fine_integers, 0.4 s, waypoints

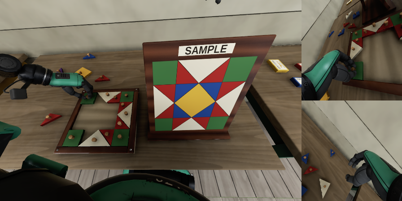R 651 -61 303, 0 -1 -100, 87 50 -1, 29, tips 15 25 124, 24 69 125, 6 69 125, -10 40 66, -21 39 60. L 348 389 42, -2 0 -100, -67 74 1, 5, tips 15 -37 124, 24 -57 125, 6 -56 125, -10 -42 57, -22 -41 53. Base. Head 14 45. Camera 168 20 402, 51 18 -84, 24 -97 -5
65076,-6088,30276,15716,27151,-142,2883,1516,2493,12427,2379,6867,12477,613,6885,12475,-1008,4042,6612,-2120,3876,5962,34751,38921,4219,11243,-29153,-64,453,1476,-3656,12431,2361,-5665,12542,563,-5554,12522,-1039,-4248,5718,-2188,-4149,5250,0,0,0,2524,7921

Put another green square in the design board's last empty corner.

65089,-6367,30011,15359,27356,-139,2921,1556,2436,12432,2394,6924,12479,611,6891,12472,-1011,4042,6629,-2083,3881,5962,34875,39101,3963,11242,-29170,-74,0,1492,-4159,12282,2309,-5307,12449,605,-5276,12389,-1065,-4186,5773,-2117,-4068,5333,20,-18,-2,2522,7921
